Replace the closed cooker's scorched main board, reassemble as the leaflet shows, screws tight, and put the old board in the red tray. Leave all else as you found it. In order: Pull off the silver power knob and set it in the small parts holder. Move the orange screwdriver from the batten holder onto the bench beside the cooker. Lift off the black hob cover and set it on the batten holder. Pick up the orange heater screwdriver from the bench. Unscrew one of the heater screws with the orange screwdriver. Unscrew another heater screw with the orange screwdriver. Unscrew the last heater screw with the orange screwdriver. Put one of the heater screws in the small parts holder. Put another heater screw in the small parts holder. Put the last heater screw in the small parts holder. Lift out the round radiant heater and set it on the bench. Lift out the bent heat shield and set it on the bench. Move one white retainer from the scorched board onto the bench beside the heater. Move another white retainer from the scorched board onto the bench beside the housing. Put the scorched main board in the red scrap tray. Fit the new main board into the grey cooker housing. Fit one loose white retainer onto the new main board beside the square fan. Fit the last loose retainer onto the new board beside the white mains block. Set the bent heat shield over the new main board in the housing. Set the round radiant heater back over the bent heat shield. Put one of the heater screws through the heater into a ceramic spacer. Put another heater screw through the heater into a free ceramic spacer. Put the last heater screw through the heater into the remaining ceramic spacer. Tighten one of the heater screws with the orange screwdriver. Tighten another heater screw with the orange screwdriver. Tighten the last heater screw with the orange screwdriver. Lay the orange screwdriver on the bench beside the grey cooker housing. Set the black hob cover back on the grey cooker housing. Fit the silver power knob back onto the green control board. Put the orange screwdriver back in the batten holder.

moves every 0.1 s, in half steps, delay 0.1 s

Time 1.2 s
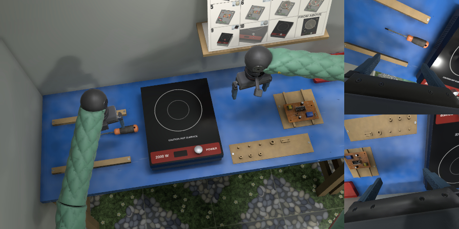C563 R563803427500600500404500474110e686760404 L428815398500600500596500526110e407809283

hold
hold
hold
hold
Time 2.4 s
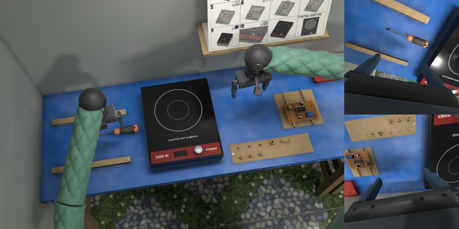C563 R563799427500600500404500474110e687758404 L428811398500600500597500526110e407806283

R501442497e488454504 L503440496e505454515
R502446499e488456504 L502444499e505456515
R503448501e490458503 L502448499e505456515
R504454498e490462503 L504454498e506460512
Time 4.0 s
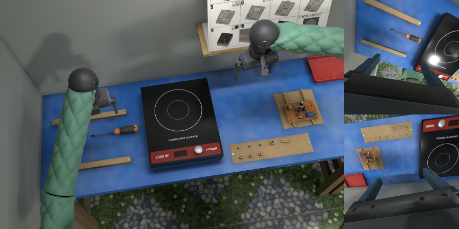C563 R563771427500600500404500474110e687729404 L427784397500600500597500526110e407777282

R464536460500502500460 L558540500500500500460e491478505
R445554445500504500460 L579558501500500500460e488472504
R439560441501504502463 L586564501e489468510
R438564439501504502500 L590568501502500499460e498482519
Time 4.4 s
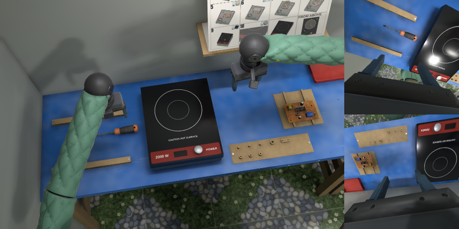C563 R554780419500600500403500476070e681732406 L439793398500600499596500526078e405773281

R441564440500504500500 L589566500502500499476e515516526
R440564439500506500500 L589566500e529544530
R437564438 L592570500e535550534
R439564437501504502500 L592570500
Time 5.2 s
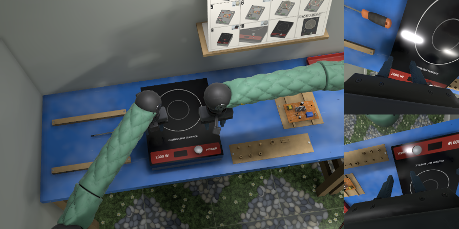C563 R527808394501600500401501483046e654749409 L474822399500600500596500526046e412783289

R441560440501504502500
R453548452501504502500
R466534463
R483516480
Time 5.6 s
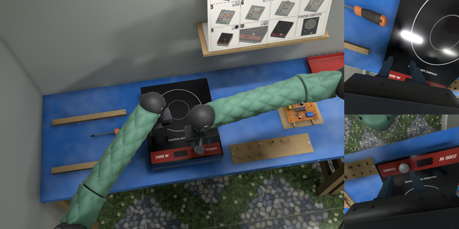C563 R516821383500600501401500485046e640758407 L476824399500600500596500526046e414785290

hold
hold
hold
hold
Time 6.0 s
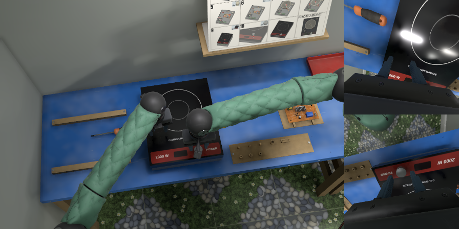C563 R514822381500600501401500485046e638760407 L476824399500600500596500526046e414785290

hold
L503494496
R504494498
L504494498
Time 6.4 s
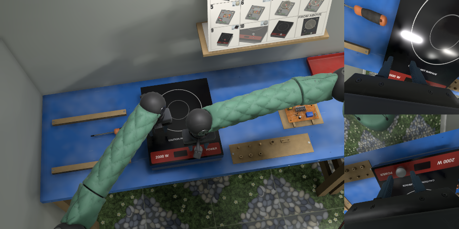C563 R514822381500600501401500485046e637760407 L476823399500600500596500526046e414785290

hold
L504496498
hold
R504508498 L504508498
R504526500 L504526500
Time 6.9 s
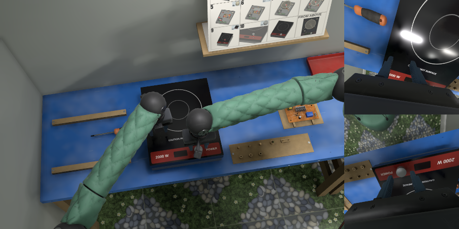C563 R514822381500600501401500485046e638760407 L476823399500600500596500526046e414785290

R505540502 L504538500
R504542500500502500500 L503536501
R504534498 L503528501
R501522497 L504518498
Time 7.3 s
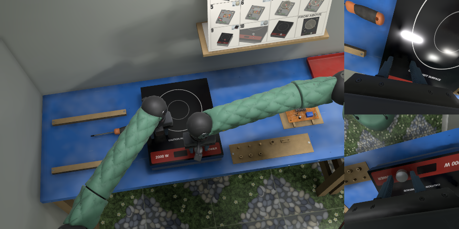C563 R515830381500600500401500486046e638763406 L477831399500600500596500526046e415788289

R502508499 L504508498
hold
hold
R502498499
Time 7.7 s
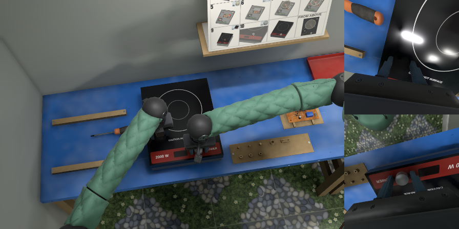C563 R515833381500600500401500486046e638765405 L477833399500600500596500526046e415789289

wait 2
R502494499500500500492
R501492502500500500460
R500492500500500500460
R502496499500500500469
hold
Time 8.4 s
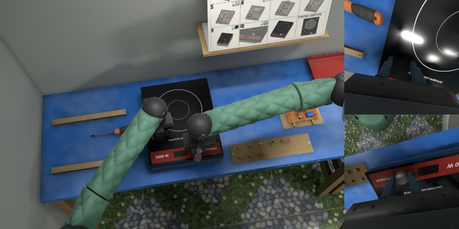C563 R515832382500600500401500486031e638765405 L477833399500600500596500526046e416789289

hold
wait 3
R502490499
R502484499
R502480499
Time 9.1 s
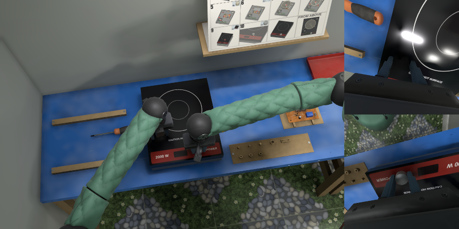C563 R515831382500600500401500486031e638764405 L477833399500600500596500526046e415789289

R502480499
R501480497
R503480496
hold
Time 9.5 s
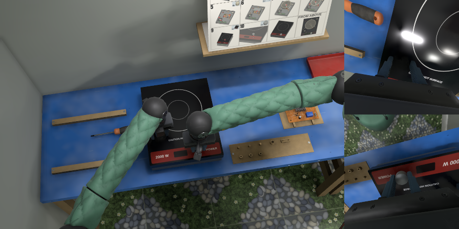C563 R514828382500600500401500486031e638763406 L477833399500600500596500526046e416789289

hold
hold
hold
R537498502 L499480498500496500500
R574498505 L494460501500492500500
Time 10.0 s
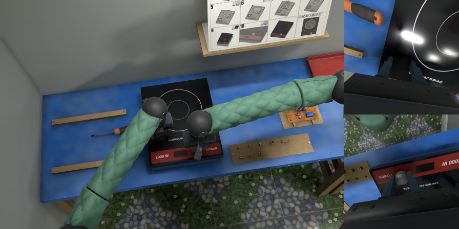C563 R515827382500600500401500486031e638762406 L477833399500600500596500526046e416789289

R602496507 L485462505500480500500
R610496505 L478480509500468500500
R615498505 L469494509500462500500
R613500506 L465496511500462500500
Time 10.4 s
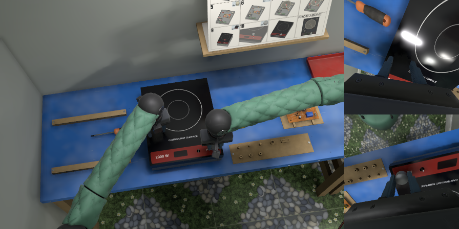C563 R533827383500600501401500486031e657760406 L473827400500600500592500539046e415788289

R611500507 L465500511500462500500e503502505
R615500507 L466498513501460502500
R615498507 L466496513501460502500
R613498506 L468496512500462500500
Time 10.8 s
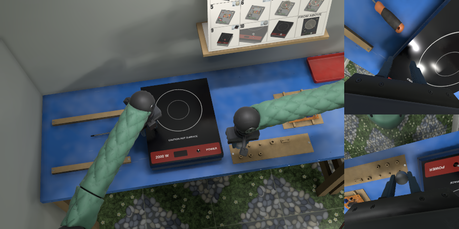C563 R556827385500600500401500486031e681758401 L466827403500600500577500564046e414788288

R614500507 L467498510500464500500
R608502506 L467498510501464502500
R595514506 L467498510501462502500
R573530503 L468496512500462500500
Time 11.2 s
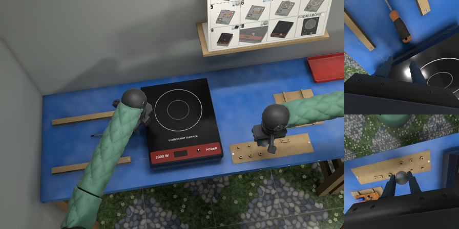C563 R577827386500600500401500486031e705754392 L459827405500600500560500580046e415789288

R547552503 L468496512500462500500
R523566502 L468498512500462500500
R509574500 L466498513501462502500
R504568498 L465498511501462502500
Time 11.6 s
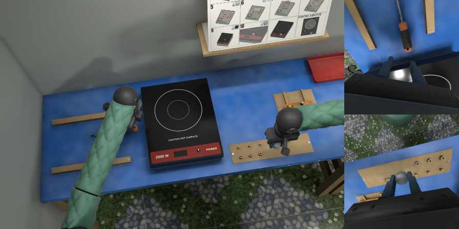C563 R591838387500600500401500486031e714757386 L451827408500600500531500595046e416790288

R501550497 L467498510500462500500
R501532497 L467496510500462500500e507502514
R501514497 L469500509501464502500
L471504508501466502500
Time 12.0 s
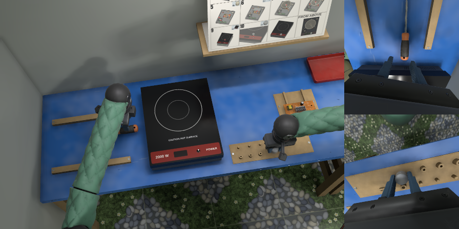C563 R591849388500600500401500486031e713762385 L444827411500600500504500600046e416791289

L480518505500476500500
L490526503500488500500
L498520501
hold
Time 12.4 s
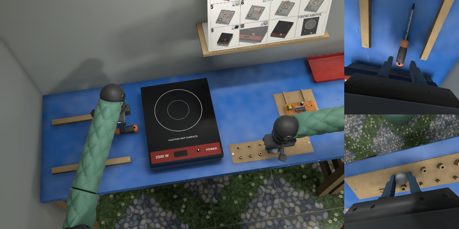C563 R591850387500600500401500486031e713762385 L439831413500600500486500599046e418792289

hold
hold
hold
R502498499500500500515 L499522498
R502494499 L497544499
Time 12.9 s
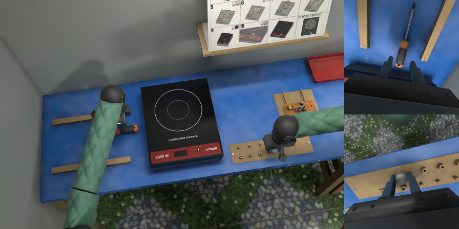C563 R591850387500600500401500486031e713762385 L439832413500600500486500599046e418793289

R502476499 L499552498
R502452499 L499544498
R501434497e501468511 L501540497
R501430497 L501536497
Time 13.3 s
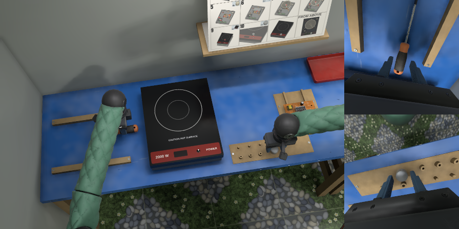C563 R591845388500600500401500486046e714760385 L439842413500600499486501599046e420796288

R499438498 L501532497
R501458497 L500526500
R502476499 L502514499
R502492499
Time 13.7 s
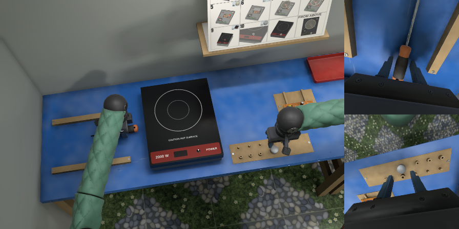C563 R591833387500600500401500486046e715754386 L438850413500600500486500599046e421798287

hold
L502496499500500500460
L502496499500500500460
L502496499500500500460e505496513
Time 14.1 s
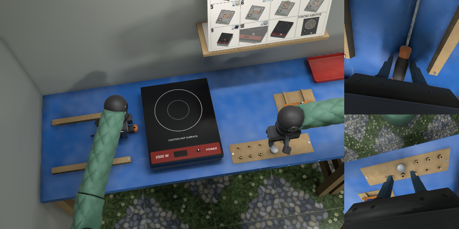C563 R591832388500600500401500486046e715754386 L439851413500600500486500599046e421799287

L501496497500500500460
hold
hold
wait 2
R506494504500512500540 L502464499
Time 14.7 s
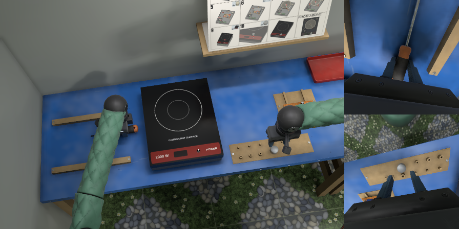C563 R591833387500600500401500486046e715754386 L439850413500600500486500599032e421798287

R510492511500524500540 L502430499
R513492516501532502540 L509410500501504502500
R514492518501536502523 L517414498500506500500
R514492518500538500500 L531422500500512500500
